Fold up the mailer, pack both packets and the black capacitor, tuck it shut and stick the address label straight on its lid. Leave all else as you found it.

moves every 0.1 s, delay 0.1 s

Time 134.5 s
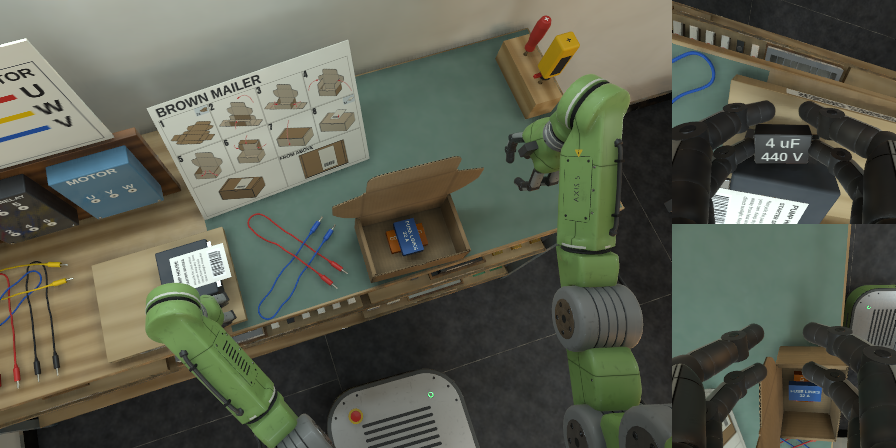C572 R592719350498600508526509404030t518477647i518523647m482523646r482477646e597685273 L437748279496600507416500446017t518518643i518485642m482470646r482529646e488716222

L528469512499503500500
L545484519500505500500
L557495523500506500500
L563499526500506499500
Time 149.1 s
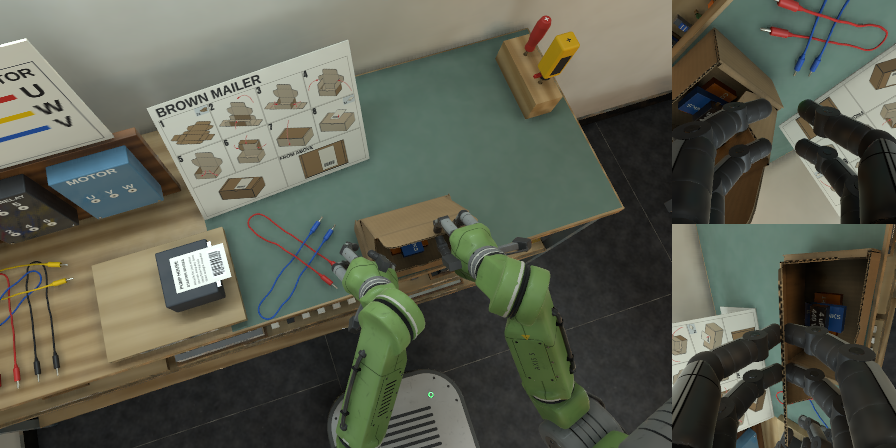C572 R552717317483579559522561424000t518493646i518505646m482506645r482493645e599714231 L511731307488583555412465533019t518518647i518482646m482482646r482518647e504715207

L489509527478534508500
L490510530476534507500
L491511531477533507500
L494512532483528507500
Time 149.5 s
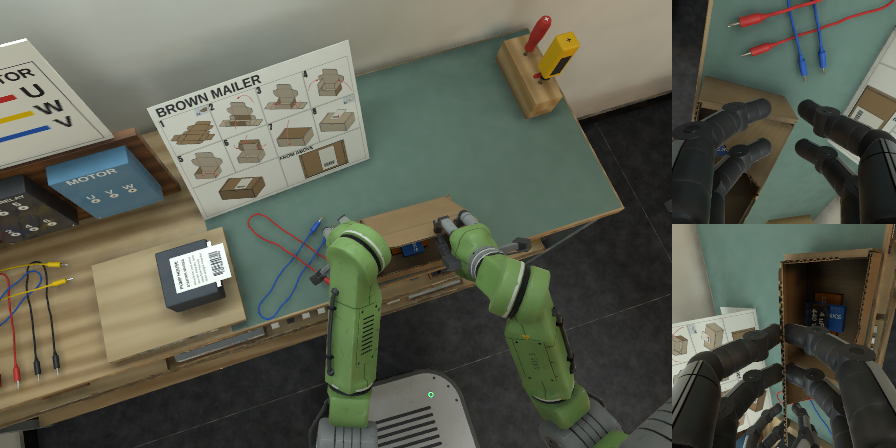C572 R552717317483579559522561424000t518493646i518505646m482506645r482493645e599714231 L507735318498596529444474579019t518518647i518482646m482482646r482518647e505706228

L498515534490520506500
L504518540499511505500
L508521545507504504500
L512523546510500503500
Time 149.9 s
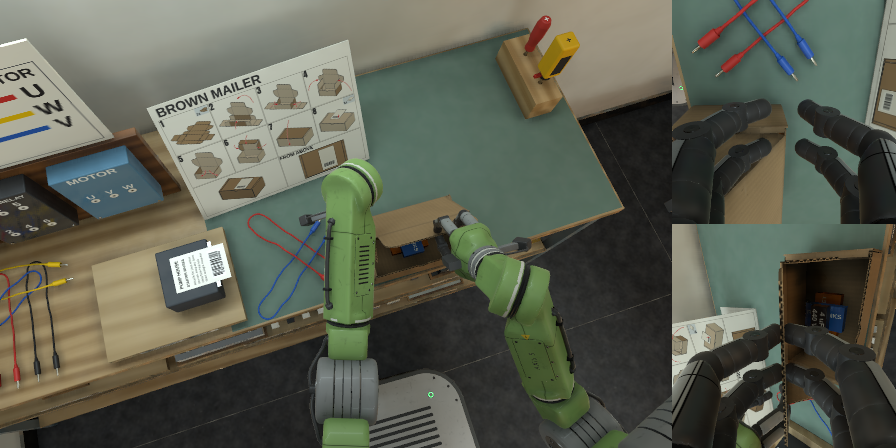C572 R552717317483579559522561424000t518493646i518505646m482506645r482493645e599714230 L505741332496599513472486595019t518518647i518482646m482482646r482518647e505697249

L518521543510500502500
L531515534508500502500
R500501498502500501500 L545511522
R501506496513500504500 L552513509
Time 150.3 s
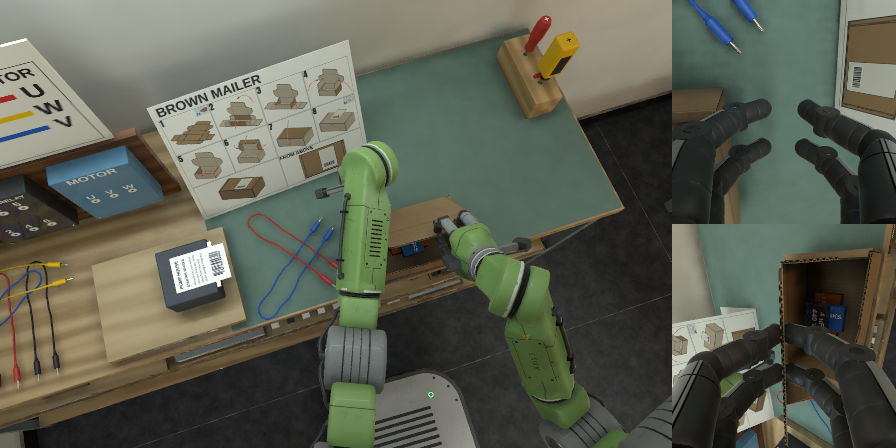C572 R552717317483579559522561424000t518493646i518505646m482506645r482493645e599714230 L513749350493597523474476593019t518518647i518482646m482482646r482518647e509697260

R503512493526500507500 L551516500
R504515490533501509500 L533512496503500500500
R504517489535501510500m500463473r500538473 L514504497504500500500
R503518490534500510500 L502500499504500500500
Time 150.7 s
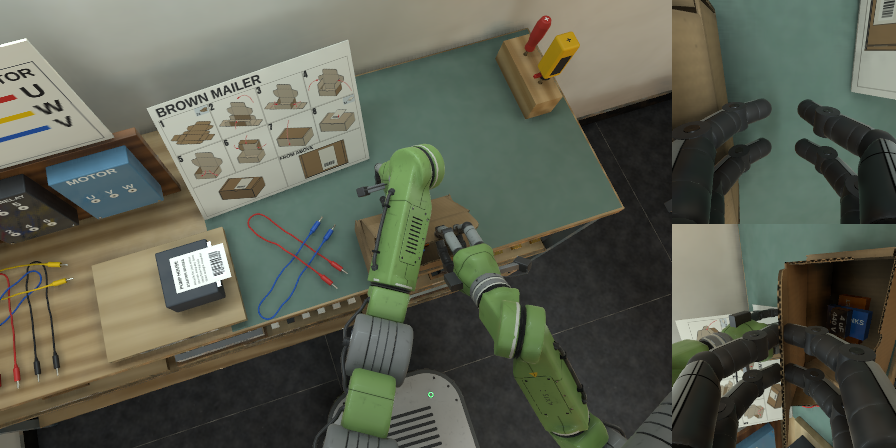C572 R553719315478557579515582445000t518493646i518505645m482505645r482493645e613720216 L531754353492596525474473593019t518518647i518482646m482482646r482518647e517697262

R502518491531499509500 L499501500504500500500
R501520492529499508500 L499500500504500501500
R500521492527499507500 L500500499503500501500
R499523493526499507500t500530480i500461470m500465475r500539471 L500500498503500501500
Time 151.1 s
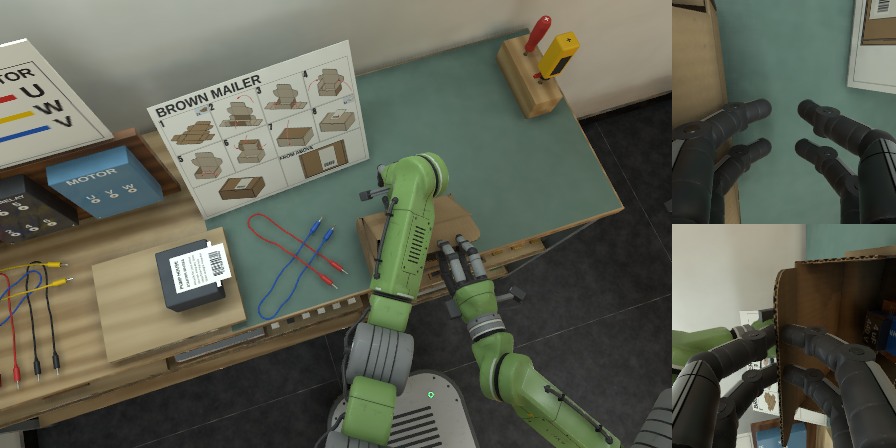C572 R555725312474515595503599485000t518492646i518504645m482505644r482492646e632719205 L531754353491595531474468591019t518518647i518482646m482482646r482518647e517700259

R498523496523500506500 L500500498
R497522498519500505500
R496520502515499504500 Lm500499501
R495518505512499503500
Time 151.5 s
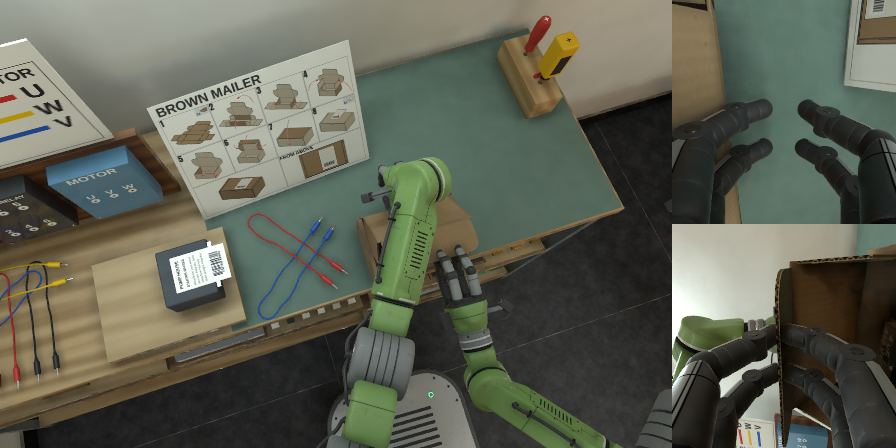C572 R555733310474482595495598517000t518492646i518504645m482505645r482492646e632722207 L532753353491594533474466590019t518518647i518483646m482483646r482518647e518701258

R495516507509500502500 L499500499499500499500i500498501
R494513508506500501500 L499501500
R494511510 L499501500498500499500m500498500
R494510511t500525484i500464474m500467478r500533478
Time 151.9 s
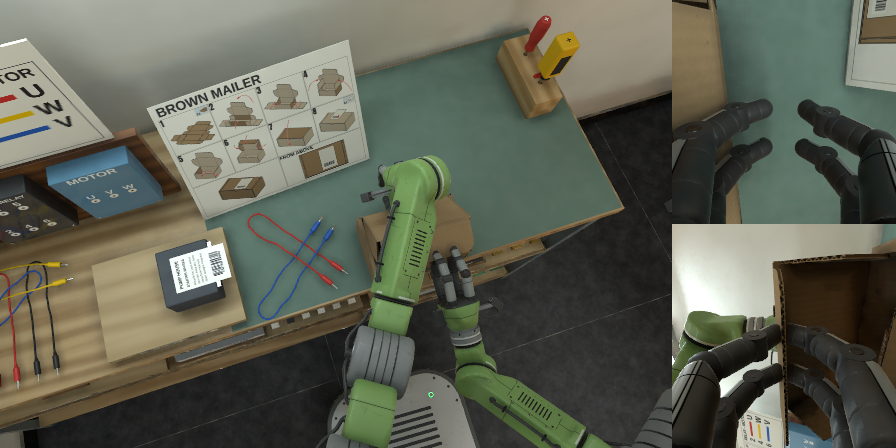C572 R555739312475468591491595531000t518493645i518505646m482506645r482493645e624726210 L532753353491594532474467591019t518518647i518483647m482483647r482518647e517700258

R496507508t500511495i500483491m500484492r500515493 L499501499499500500500i500497500
R497504504t500499500i500499499m500499499r500500501
Rt500498500i500500499m500499499r500499500
Rt500498500i500500499m500500498r500498500 L499501498500499500500
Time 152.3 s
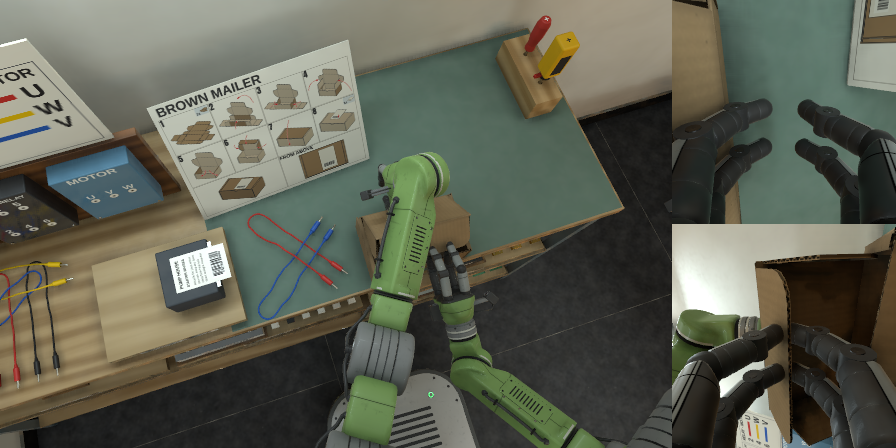C572 R554741315474467591491594532000t518493645i518508647m482508647r482493645e620728211 L532754353492595530474469591019t518518647i518483646m482482647r482518647e518699260

Rt500498500i500500499m500500499r500498500 Li500497501
Rt500497500i500502499m500502499r500497500
Rt500497500i500503499m500503499r500497500
Ri500502500m500502500
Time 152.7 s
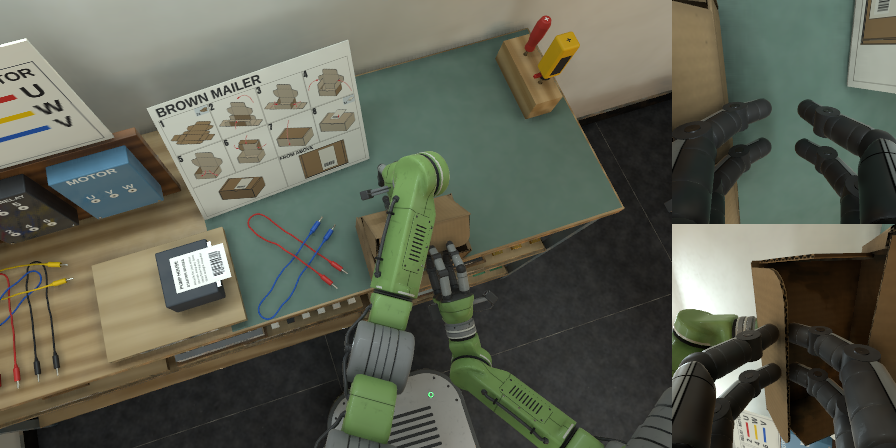C572 R553742315474468591491595531003t518489646i518508646m482509646r482490646e620728211 L532754353491595530474469591019t518518647i518482647m482482647r482518647e518699260

Rt500499500m500501500
hold
Li500497500
Rt500501500r500501499
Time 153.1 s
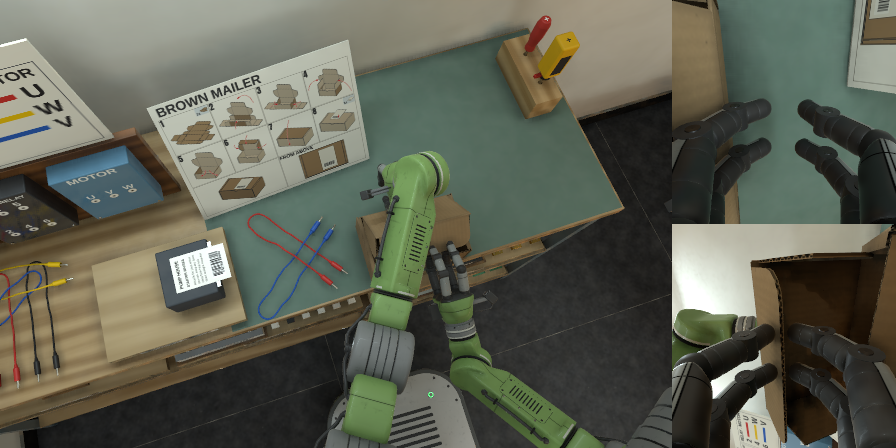C572 R553742315474468591491595531009t518486646i518511646m482511646r482486646e620728211 L532754353491595530474469591020t518518647i518482647m482482647r482518647e518699260

Rr500502499
hold
Rt500499500i500504500m500504500r500499500
R500501497495500499500t500494500i500509500m500508500r500494500 L501501497502500500500
R502504495488501497500t500492501m500508501r500492501 L502501496504501501500i500497500
R503505495481501494500t500493501r500493501 L503501496504501501500
R502504497475501493500t500496501r500496501 L502501496504500501500
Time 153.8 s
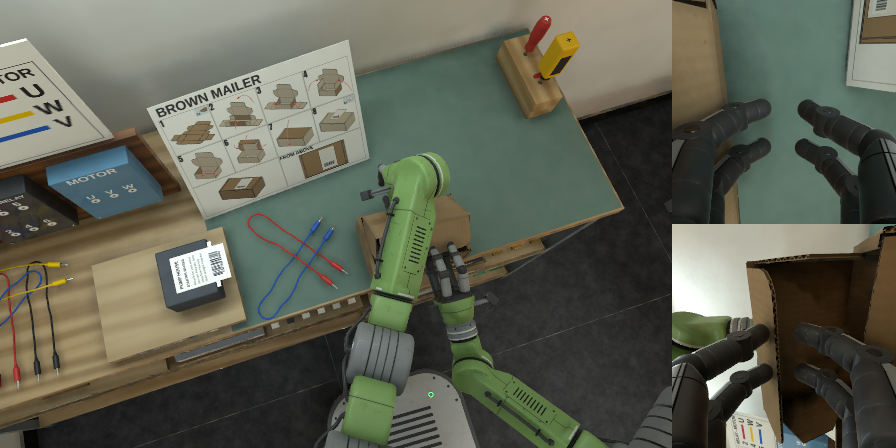C572 R554743314474475593493597524021t518480646i518517646m482517646r482481646e623726210 L532753353491594532475467591020t518518647i518482647m482482647r482518647e518700259

R501501498473500493500t500498500r500497500 Lm500499500
R500500499473499493500t500507498i500492498m500492498r500508498 L501502497503499501500
R500499500473500493500t500508498r500511498 L501502497503500501500
R499499500471500492500m500493498r500510498 L501501497504500501500
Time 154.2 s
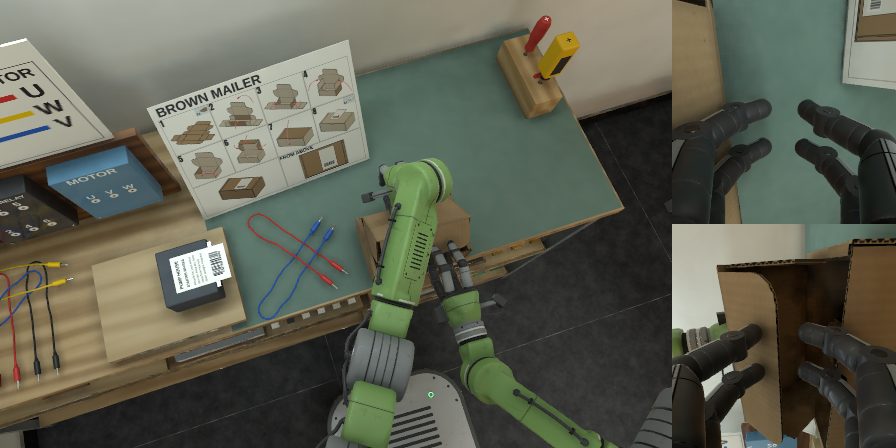C572 R554745313474512596503599488024t518477646i518518646m482518646r482476646e630722206 L532753353491593535475464590019t518518647i518482646m482482647r482518647e518701257

R499500500469500491500t500505499i500496499m500496498r500508498 L501501497504499501500
R499502500468499491500t500497501i500508502m500508502r500497502 L501501497506499501500
R498503499469499492500t500495502 L501500497508499502500i500496501
R498506498477499494500t500494502i500507502r500495502 L501499496511500503500
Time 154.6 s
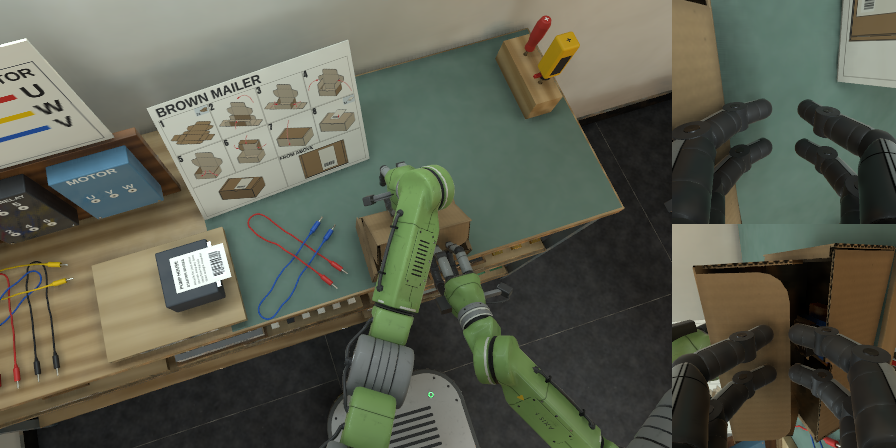C572 R555745313478552583514585450012t518485645i518513645m482513644r482485645e622722207 L532753353489591540476459588019t518518647i518483646m482482646r482518647e518704254

R499510498486500496500t500495502r500497501 L501499495514500504500
R501514497493501498500t500495502m500501500 L501499494515499504500
R502514496r500499500 L501500494515499504500
R502513495 L501500494516499504500
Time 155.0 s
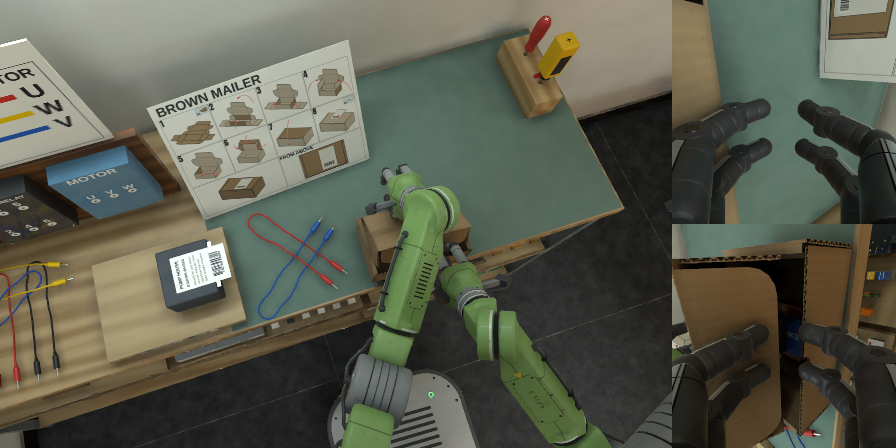C572 R554748312480570569519572433022t519481646i518520646m482520647r482480647e615724212 L532751352486584552478446581020t518518647i518481647m482482646r482518647e517709246

R502512495t500496501 L501501494516500504500
R502509496 L501502494514500504500m500498501
R502506497 L501503495511500504500
R501503498 L501504496507499502500
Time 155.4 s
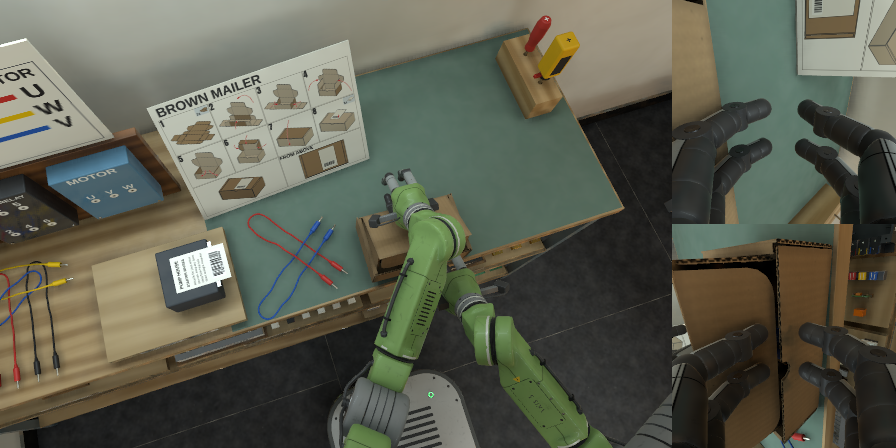C572 R555753310481571568519571432023t518480647i518520647m482520647r482480647e617723211 L533749351482572567481430569020t518518647i518482647m482482646r482518647e516715237

hold
Rt500496501 L500505498
hold
R502499500 L500505498502500501500m500499500
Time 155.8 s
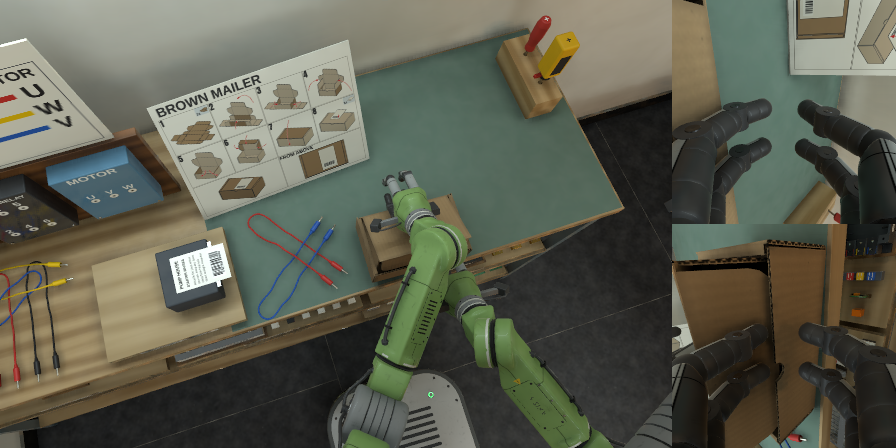C572 R555754309481571568519571432023t519480647i518520647m482520647r482480647e617723210 L533748351480567572482425564019t518518647i518482647m482482647r482518647e516716235

R510494493499500500500 L501505495505500501500
R522488488496500499500t500498501 L502504492507500502500i500496500
R533481497492501498500t500505498i500494498m500494498r500506498 L504504487511499503500m500498499
R538477511488501496500t500511496i500488496m500488496r500512496 L505502482514499504500
